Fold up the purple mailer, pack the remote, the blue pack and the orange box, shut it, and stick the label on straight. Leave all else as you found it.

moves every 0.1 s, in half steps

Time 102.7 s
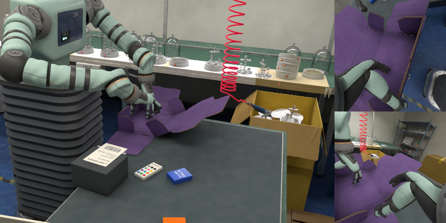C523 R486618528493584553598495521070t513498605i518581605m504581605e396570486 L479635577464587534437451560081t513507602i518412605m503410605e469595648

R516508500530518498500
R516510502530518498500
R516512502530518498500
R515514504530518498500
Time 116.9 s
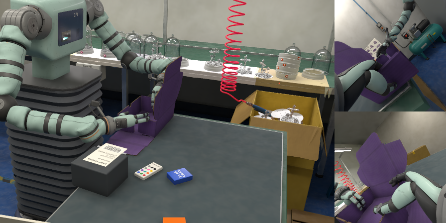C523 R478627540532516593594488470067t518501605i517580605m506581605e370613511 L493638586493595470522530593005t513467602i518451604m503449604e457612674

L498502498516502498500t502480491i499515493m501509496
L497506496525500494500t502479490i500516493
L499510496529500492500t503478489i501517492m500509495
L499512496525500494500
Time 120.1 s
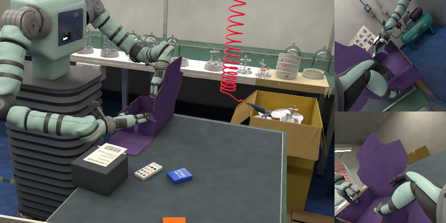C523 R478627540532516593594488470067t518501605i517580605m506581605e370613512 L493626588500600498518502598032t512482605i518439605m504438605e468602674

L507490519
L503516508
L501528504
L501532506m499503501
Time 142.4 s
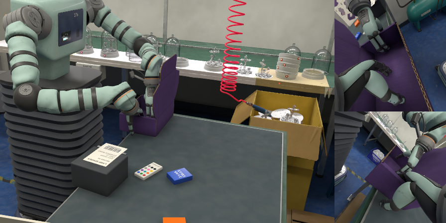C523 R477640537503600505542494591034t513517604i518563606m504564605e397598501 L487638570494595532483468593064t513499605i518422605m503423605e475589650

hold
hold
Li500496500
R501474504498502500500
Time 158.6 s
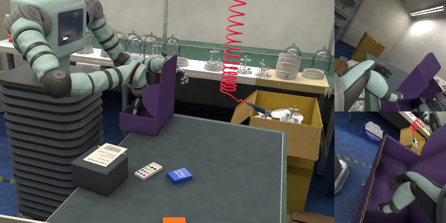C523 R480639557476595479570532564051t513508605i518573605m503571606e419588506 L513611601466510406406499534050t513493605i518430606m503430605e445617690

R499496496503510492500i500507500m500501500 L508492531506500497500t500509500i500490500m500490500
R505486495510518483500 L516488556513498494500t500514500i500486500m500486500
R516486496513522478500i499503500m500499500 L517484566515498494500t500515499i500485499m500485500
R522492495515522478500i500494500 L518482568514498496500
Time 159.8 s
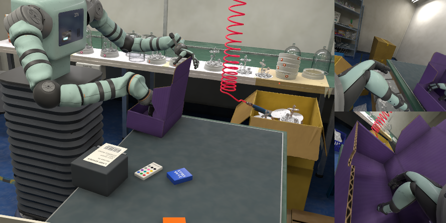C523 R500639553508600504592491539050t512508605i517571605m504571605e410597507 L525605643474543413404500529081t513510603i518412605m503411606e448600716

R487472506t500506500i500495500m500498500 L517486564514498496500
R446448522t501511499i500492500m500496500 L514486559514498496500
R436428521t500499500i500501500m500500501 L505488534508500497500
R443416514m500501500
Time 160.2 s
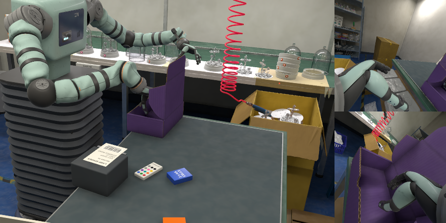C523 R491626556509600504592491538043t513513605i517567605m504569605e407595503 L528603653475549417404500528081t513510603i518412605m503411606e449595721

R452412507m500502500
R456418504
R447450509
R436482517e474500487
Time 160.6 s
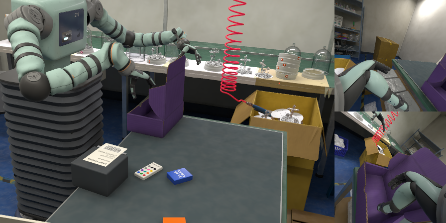C523 R480613558509600504592491538049t512508605i517570605m503570605e404587496 L528603653475549417404500528081t513510603i518412605m503411606e449595721

R434496519e471508494
R444498516e475504493
R465496509e487500496
R484498504e496500499
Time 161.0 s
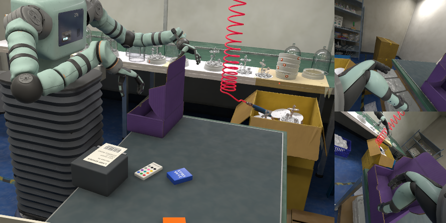C523 R470613561508600504592491538049t512508605i517570605m503570605e399589495 L528603653475549417404500528081t513510603i518412605m503411606e449595721

Re500500502
hold
R498498498
hold
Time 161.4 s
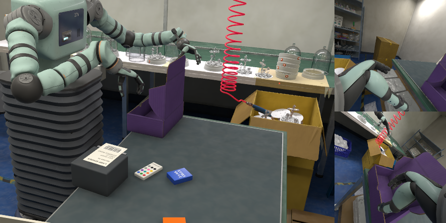C523 R470613561508600504592491539049t512508605i517570605m503570605e399589495 L528603653475549417404500528081t513510603i518412605m503411606e449595721

hold
hold
R496498499
R495496497
L496496499
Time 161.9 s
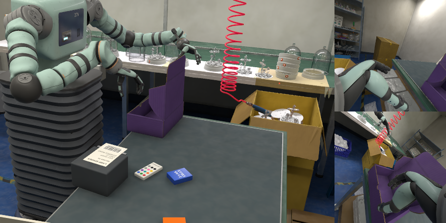C523 R470613561508600504592491538049t512508605i517570605m503570605e398588495 L528603653475549417404500528081t513510603i518412605m503411606e449595721

hold
hold
R498498500
B501496500
B505487500
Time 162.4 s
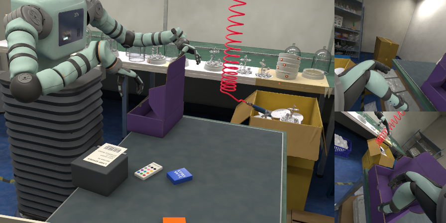C523 R470613560508600504592491539049t512508605i517570605m503570605e398588494 L528603653475549416404500528081t513510603i518412605m503411606e448595720

R497498496500500500500 B509475499
L498496488502500500500 B513463498
B517454498
B519447498
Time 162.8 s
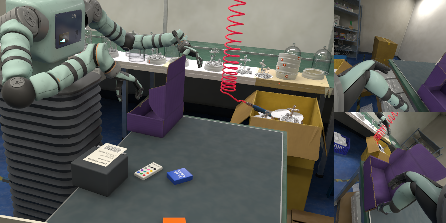C523 R470613544508600503592491538049t512508605i517570605m503570605e398588477 L529603636475549417404500529081t513510603i518412605m503411606e450595704

B520444497
R496496503 B520444497
B519446498
B517452498
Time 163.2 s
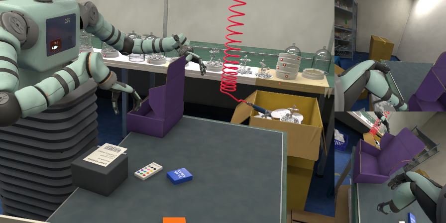C523 R471613516508600504592491537049t512508605i517570605m503570605e399588451 L530603608474550417404499529081t513510603i518412605m503411606e451595677

B514461498
B510471499
B506483499
hold
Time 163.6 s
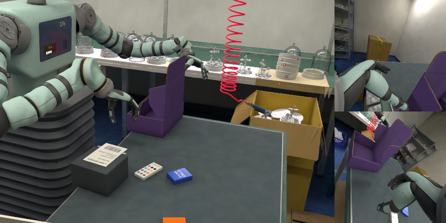C523 R471613501508600504592491537049t512508605i517570605m503570605e399588437 L531603592474550417405499530081t513510603i518412605m503411606e452595663

hold
hold
hold
hold
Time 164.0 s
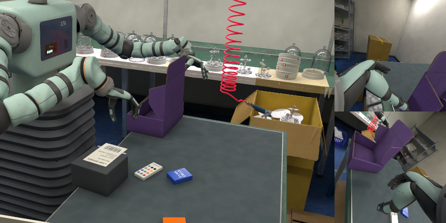C523 R471613503508600503592491537049t512508605i517570605m503570605e398588437 L531603594474549417405500530081t513510603i518412605m503411606e452595663

hold
hold
hold
hold
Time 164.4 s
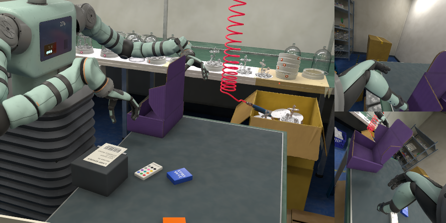C523 R471613502508600503593491537049t512508605i517570605m503570605e398588437 L531603593474550417405500530081t513510603i518412605m503411606e452595663

R508504487496514503500t500496500i500504500m500504500
R520512471492530503500
R524514466488536504500
R524512468489534506500
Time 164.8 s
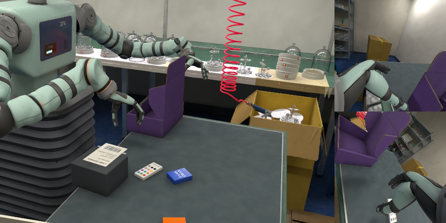C523 R475616497506600497598495520056t512505605i517574605m503574605e401589439 L531603593474550417405500530081t513510603i518412605m503411606e452595663

R524512468490534503500
R524512468488536504500
R524512468488536504500
R524512468490534503500
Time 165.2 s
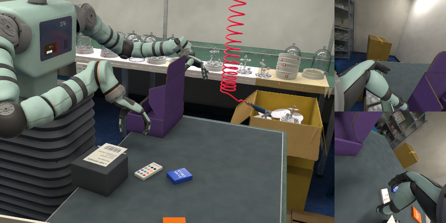C523 R481619490500599488600499493057t512504605i517574605m503574605e407590442 L531603593474550417405500530081t513510603i518412605m503411606e452595663

R522512469491534505500
R524512468489534506500
R524514468488534504500
R524514468490534503500
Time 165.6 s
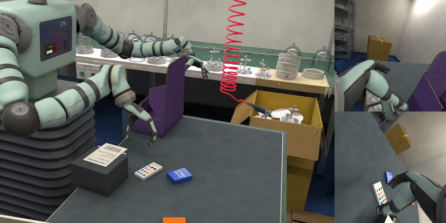C523 R486623482492598482594501467057t512504605i517574605m503574605e414592447 L531603593474550417405500530081t513510603i518412605m503411606e452595663

R524512468490534503500
R524512468488534504500
R522512469488532504500
R518510471490530503500
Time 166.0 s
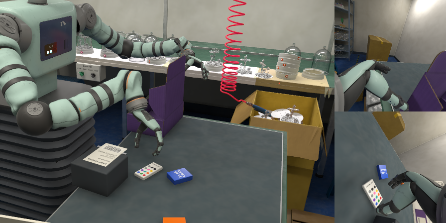C523 R492626475483596477583501444057t512504605i517574605m503574605e420593453 L531603593474550417405500530081t513510603i518412605m503411606e452595663

R512506482494520501500
R503502494
R499498496
R498496498500500500500
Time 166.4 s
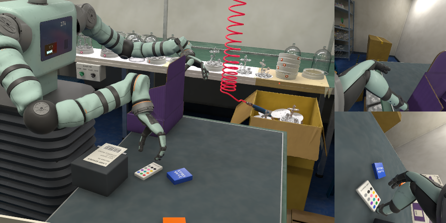C523 R494627473481595476577500436057t512504605i517574605m503574605e422594456 L531603593474549417405500530081t513510603i518412605m503411606e452595663

hold
hold
R498534500500502500500
R496568503
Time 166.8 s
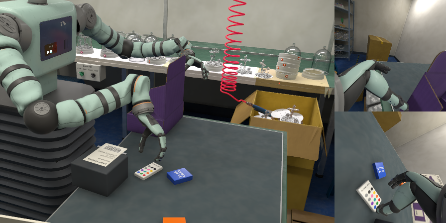C523 R494630473480595477577500436057t512504605i517574605m503574605e422595456 L531603593474549417405500530081t513510603i518412605m503411606e452595663

R496556503
R498532500
R498524500
R496520501
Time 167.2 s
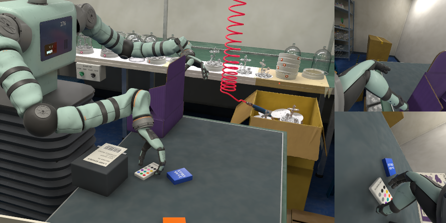C523 R494641473480595477576500436057t512504605i517574605m503574605e421597458 L531603593474549417405500530081t513510603i518412605m503411606e452595663

R496510499
hold
R498500498500500500500i501500500
Rt500501500i501497500m500497500
Rt500503500i501495500m500495500
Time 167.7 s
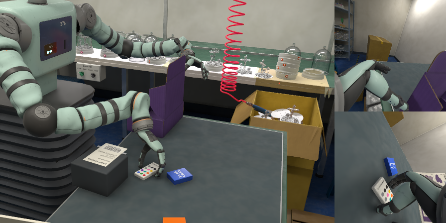C523 R494642473480595476577499436057t512505605i517574605m503574605e421597458 L531603593474549417405500530081t513510603i518412605m503411606e452595663

Ri501494500m500495500
Rt500503500m500495500
Rt500503500i500494500m500495500
Rt500503500m500495500
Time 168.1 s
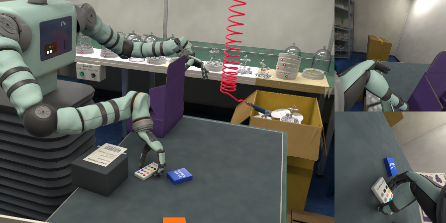C523 R494642473481595476576499436050t513508605i517573605m504567605e421597458 L531603593474549417405500530081t513510603i518412605m503411606e452595663

Rt500503500m500495500
Rt500504499i501494500m500495500
R496500499m500495500
Rt500504500m500495500
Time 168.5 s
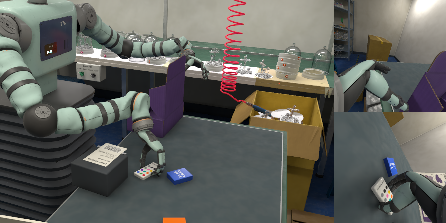C523 R494642473481595476576499436043t513511604i517572605m504562605e421597458 L531603593474549417405500530081t513510603i518412605m503411606e452595663

Rt500499500m500500499
hold
Ri500498501m500501500
Rt500506500i500496500m500497500
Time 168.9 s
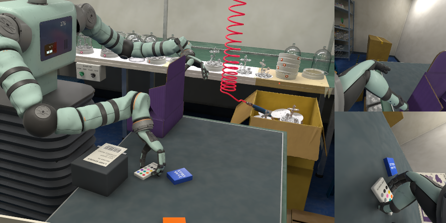C523 R494642473481595476576499436044t513510604i517572605m503562605e421597458 L531603593474549417405500530081t513510603i518412605m503411606e452595663

Rt501512499i500493500m500495499
Rt501515498i500489499m500494498
hold
Rt500512498i500490499m500491498
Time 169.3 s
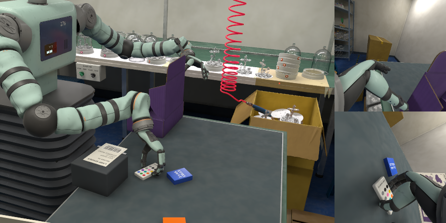C523 R494642473481595476577499436037t514516604i517567605m503563605e421597458 L531603593474549417405500530081t513510603i518412605m503411606e452595663

Rt499511498m501488497
Rt499511498
hold
hold
R496498501
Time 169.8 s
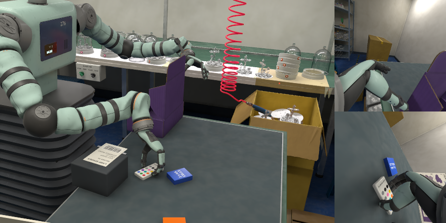C523 R494642473481595476576499436036t514516604i517565605m504563605e421597458 L531603593474549417405500530081t513510603i518412605m503411606e452595663

R496488501
R496474501e505490495
R498446498t498509499i501500501m500490498e509484493
R498426498e509484495
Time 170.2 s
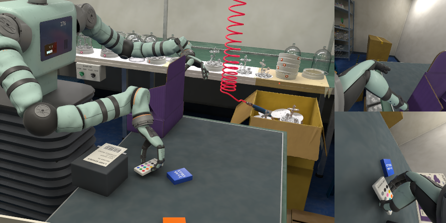C523 R494636473480595476577500436036t514515604i517564605m504562606e422596457 L531603593474549417405500530081t513510603i518412605m503411606e452595663

R498444500t498510498
R498472500t498511498i500496499m500491497
Rt498510498i500497499
Rt499509499
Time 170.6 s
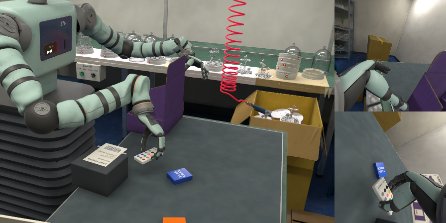C523 R494628473480595476577500436036t512514604i518563605m503561606e422594457 L531603593474549417405500530081t513510603i518412605m503411606e452595663

Ri500499500m501492498
hold
R492496503500498500500
R478492529500484500500
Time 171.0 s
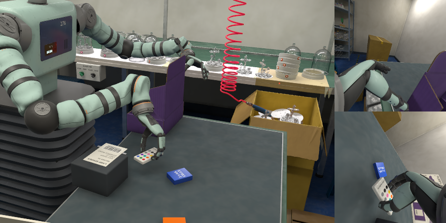C523 R493628474480595476577500436036t512514605i518563605m504561606e422595457 L531603593474549417405500530081t513510603i518412605m503411606e452595663

R464486558500470500500
R457484569500464500500
R453484571500462500500t500512498i499498500m500491497
R455484571500462500500t500514498i499497500e494506499
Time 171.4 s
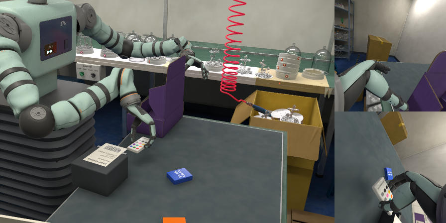C523 R485626488488595472591499458036t512514604i518563605m504561606e419598456 L531603593474549417405500530081t513510603i518412605m503411606e452595663

R455486571500462502500m500490497e498502500
R455484569500462502500i500496499e501504504
R455484569500462502500
R455486571502462502500
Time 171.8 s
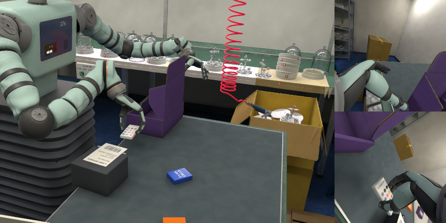C523 R476623503496595469599500486035t512514605i517563605m503561606e418599457 L531603593474549417405500530081t513510603i518412605m503411606e452595663

R458484573502464500500
R466484575500464500500
R476486576500462502500
R491490578500462502500t500512498i500499500m501491497e536486525
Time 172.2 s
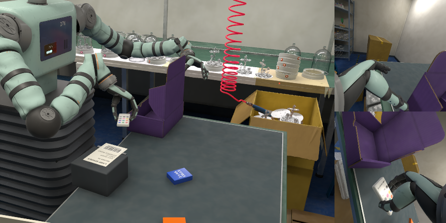C523 R469620520505595469599500515035t512514605i517563605m503561606e422600462 L531603593474549417405500530081t513510603i518412605m503411606e452595663

R507492578502462500500t500513498i500498500m501490497e542480528
R521492576502462500500t500514498i500497500e544476528
R532494570502462500500m500490497
R540494567502462500500
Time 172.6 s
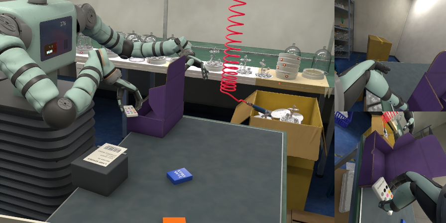C523 R473619537513595471591500543035t513514605i518563605m504561606e431595469 L531603593474549417405500530081t513510603i518412605m503411606e453595663

R544496567502462500500
R546496566502462500500
R545496564502462500500
R545500562502462500500
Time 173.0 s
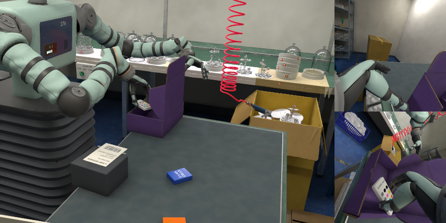C523 R483619553520595476574501567035t513514605i517563605m503561606e439590476 L531603593474550417405500530081t513510603i518412605m503411606e452595663

R545508560502464498500
R540526555502464498500
R532542544502462500500
R517560524502462500500
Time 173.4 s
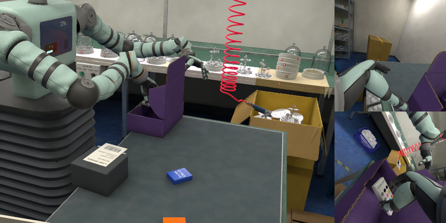C523 R492625565526595483552501585035t513514605i517563605m503561606e443587484 L531603593474549417405500530081t513510603i518412605m503411606e452595663

R505570505504464497500
R499558496504478497500
R499540494
R500528498500500500500t499512498i500498500
